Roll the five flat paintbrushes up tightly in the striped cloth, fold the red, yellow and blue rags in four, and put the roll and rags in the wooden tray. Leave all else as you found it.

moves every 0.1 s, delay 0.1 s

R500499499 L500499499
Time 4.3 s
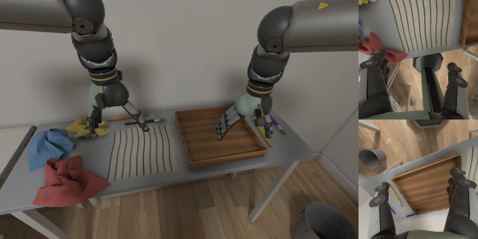C541 R551596348500600500400500507126t500425645i523574647m500574647r477574647e599505291 L460586344501600500600499493126t500576645i523426647m500426647r477426647e405499292

B504500505
B513500516
B525500531
B536500544
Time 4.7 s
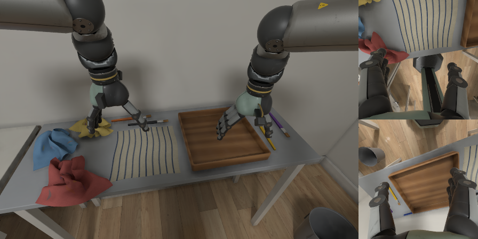C540 R551596349500600501400500507126t500425645i523574647m500574647r477574647e599505290 L460585345501600500600499493126t500576645i523426647m500426647r477426647e406500294

B544501554
B546501557
B543501554
B537501547
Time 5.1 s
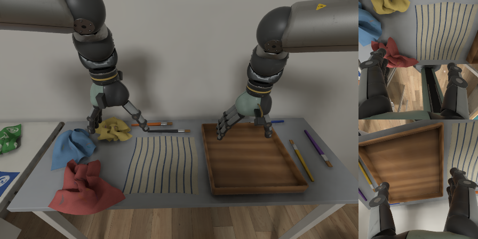C541 R551597348500600499400500507126t500425645i523574647m500574647r477574647e600505286 L460586344501600499600499493126t500576645i523426647m500426647r477426647e407499291

B529500536
B516500521
hold
hold
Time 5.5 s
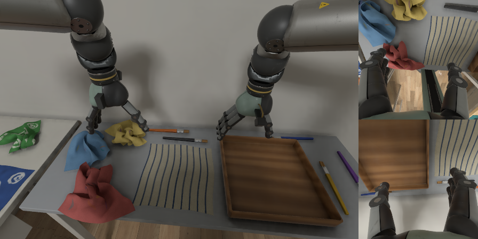C541 R551597347500600500400500507126t500425645i523574647m500574647r477574647e599504289 L460586343501600499600499493126t500576645i523426647m500426647r477426647e406499291

hold
hold
hold
hold
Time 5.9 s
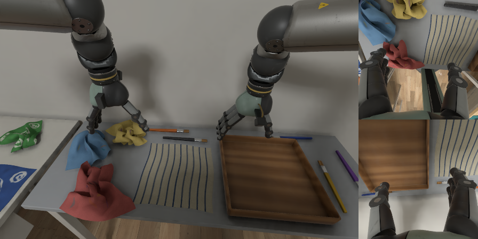C541 R551596348500600500400500507126t500425645i523574647m500574647r477574647e599505291 L460586344501600500600499493126t500576645i523426647m500426647r477426647e405499293

hold
hold
R500499498
Li500496498r500496498
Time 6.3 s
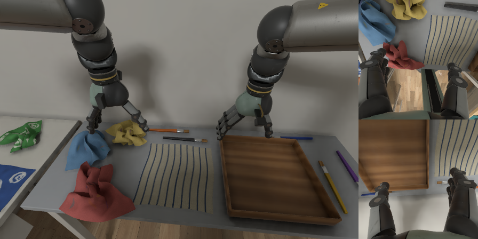C541 R551596348500600500400500507126t500425645i523574647m500574647r477574647e599505291 L460586344501600500600499493126t500576645i523426647m500426647r477426647e405499293

Li500487494r500487494
Li500481490r500481490
Li500477486r500477486
Li500483488r500483488
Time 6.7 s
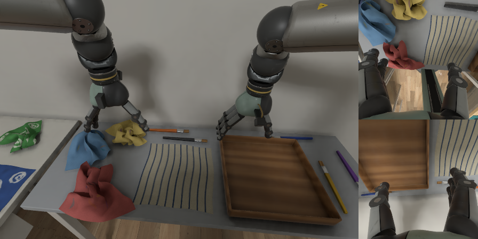C541 R551597348500600500400500507126t500425645i523574647m500574647r477574647e599505291 L460586344501600500600499493126t500576645i523411639m500426647r477411639e405499292

hold
hold
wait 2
Ri500504498r500504498
Ri500513494r500513494
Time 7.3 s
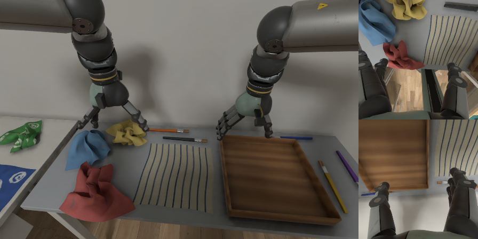C541 R551596348500600500400500507126t500425645i523574647m500574647r477574647e599505291 L460586344501600500600499493126t500576645i523398630m500426647r477398630e406499292

Ri500518490r500518490
Ri500523485r500523485
Ri500516489r500516489
Ri500511492r500511492
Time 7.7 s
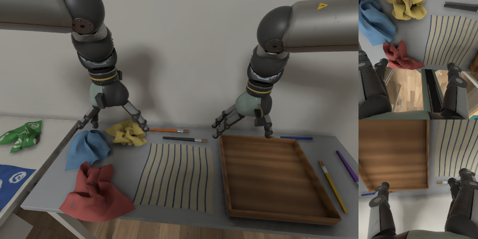C541 R551596348500600500400500507126t500425645i523591637m500574647r477591637e599505291 L460586344501600500600499493126t500576645i523398630m500426647r477398630e405499292

hold
hold
R503499498t500501500m500499500 L502501500500498500500t500499500m500501500
R507500497t500505500m500495500 L505502502500496500500t500495500m500505500
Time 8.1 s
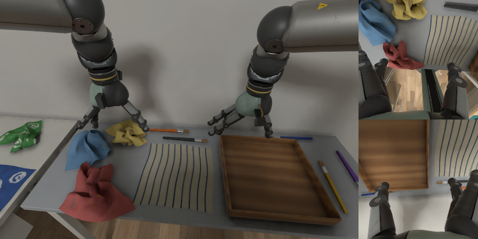C541 R551596348500600500400500507126t500424645i523602629m500574647r477602629e599505291 L460586344501600500600499493126t500576645i523398630m500426647r477398630e405499292

R514501496t500508500m500492500 L509503504500493500500t500492500m500508500
R519501495500501500500t500510500m500490500 L512505506500490500500t500490500m500510500
R524501493t500510500m500490500 L516507508500487500500t500490500m500510500
R526501493500501500500t500509500m500490500 L517508510500486500500t500491500m500510500
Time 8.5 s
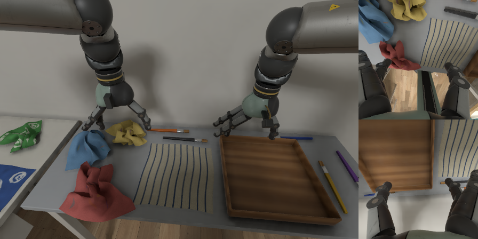C541 R557597347500600500400500508115t500432645i523602629m500565647r477602629e603505289 L463588346501600500600499503115t500568645i523398630m500435647r477398630e408500296

R528501493t500507499m500490499 L518508510501485500500t500493500m500511500
R527502492500501500500t500506499m500489499e515502489 L518508510501485500500t500494500m500511500
R527502492t500506500m500489500e514501488 L517508510501485500500t500494499m500511500
R527501492500501500500t500507500m500489497 L517508510500485500500t500493499m500511496
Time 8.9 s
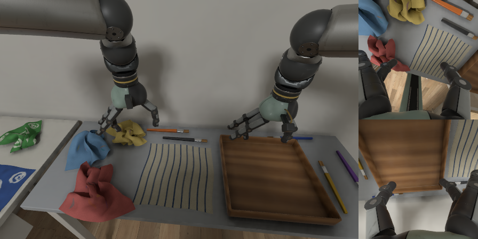C541 R568598344500600500400500509093t500442645i523602629m500552646r477602629e611506284 L470592351501600500597499525093t500558646i523398630m500448647r477398630e415503302

R527501493500501500500t500508500m500489492 L518508510500485500500t500492499m500511491
R527502493t500509500m500489488 L517509510501485500500t500492500m500511488
R527502492500501500500t500509498m500490488 L517509510501485500500t500491498m500510488
R526501492t500509495m500490492 L517508510500485500500t500491494m500510492
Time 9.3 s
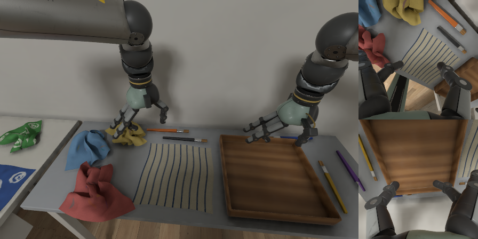C541 R581599342500600500401500510070t500449645i523602629m500537639r477602629e618508278 L478595356500600500588500547070t500551645i523398630m500463639r477398630e422506307

R527501493500501499500t500509491m500490496 L517508510500485500500t500491491m500510496
R527501493t500509489m500491499e509502490 L517508510501485500500t500491489m500509499
R526501493500501500500t500509488m500494499e509502490 L517508510501485500500t500491489
R526501492500501500500t500509492m500494500e509504490 L517508510501485500500t500490492m500504500
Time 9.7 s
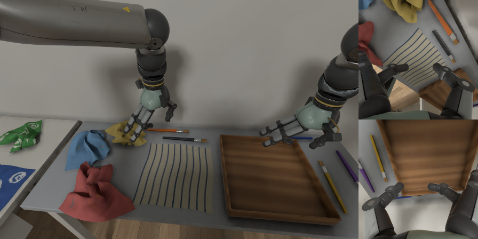C541 R593600339500600500401500512046t500461637i523602629m500525631r477602629e624510272 L485599361500600500576500566046t500539637i523398630m500475631r477398630e431510312

R526502492500501500500t500508496e509505491 L517508510501485500500t500492496
R526501493500501500500t500507499m500497500 L516508510500485499500t500493499
R526501493t500506500 L516508510500485499500t500494501
R526501493500501499500t500507500 L516509510501485500500t500496500m500501499
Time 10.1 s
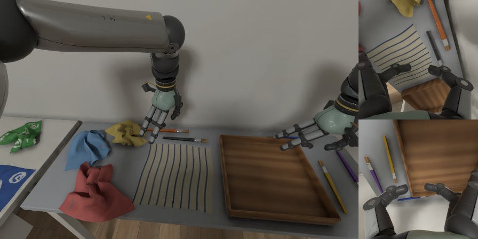C541 R605601337499600500401499513031t500471629i523602629m500519631r477602629e629512267 L493603366500600500558500581031t500528628i523398630m500479631r477398630e439515316

R526501493500501499500 L517508510501485500500t500495498i500501501m500506497r500501501
R526502492t500504500 L517508510501485500500t500498500i500500499m500500499r500500499e527508502
R525503493500502500500t500501499i500499501m500495498r500499501 L515508509501486500500t500498499m500503499e527505500
R525504493t500499500i500501500m500500499r500501500 L514507509501486500500t500499501i500498498m500497502r500498498e525509501
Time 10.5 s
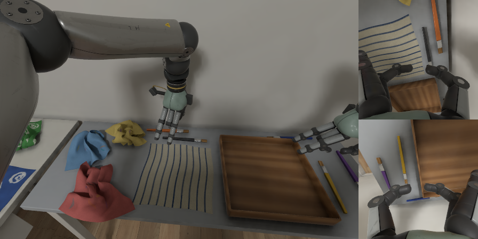C541 R617602334500600500401500514024t500478629i523602629m500519631r477602629e633515262 L501608371500600500538500592023t500523628i523399630m500482629r477399630e449519318

R523508494t500500499m500499499 L513508508500485500500i500498498r500498498e522515503
R520514494t500502500m500502501 L511510507500486500500e520516503
R513521496500501499500t500502500 L512516507501488499500i500496496m500499500r500496496e521518504
R506525497 L512521507501491500500i500497498r500497498
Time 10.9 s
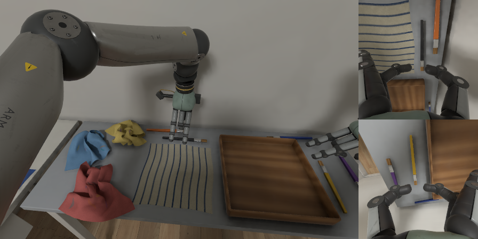C541 R627606332499600500401499516022t500478629i523602630m500518630r477602630e636519259 L507612375500600499517501599025t500523629i523401632m500480631r477401632e459524319

R502523499e506518505 L508526505
R500519499e506519505 L503527501i500497497r500497497
R499514498 L499522499
R498508499 L498513499
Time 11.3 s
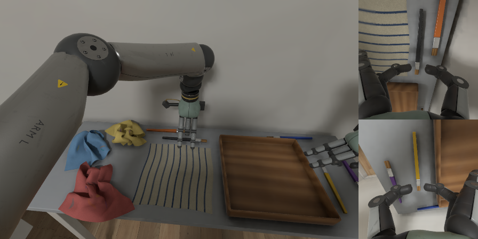C541 R629616332500600500401500517022t500479629i523602630m500518631r477602630e638526260 L511623377499600500509500600025t500522629i523399630m500479631r477399630e464532320

R498502499 L498505499
hold
hold
hold
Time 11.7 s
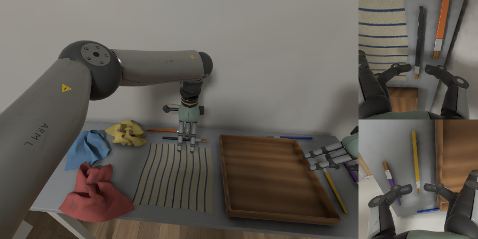C541 R629619331500600500401500517022t500479629i523602630m500518631r477602630e639528260 L511626377499600500509500600025t500522629i523397629m500479631r477397629e464534321

hold
R498498499 L498499498
hold
R498498498 L498498498
hold
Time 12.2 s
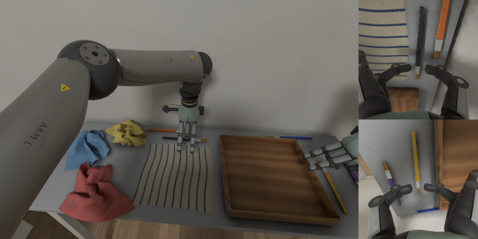C541 R629619331500600500401500517022t500479629i523602630m500518631r477602630e639528260 L511626377499600500509500600025t500522629i523397629m500479631r477397629e463534321

hold
hold
L499503498
L498507498
L498511499500500499500
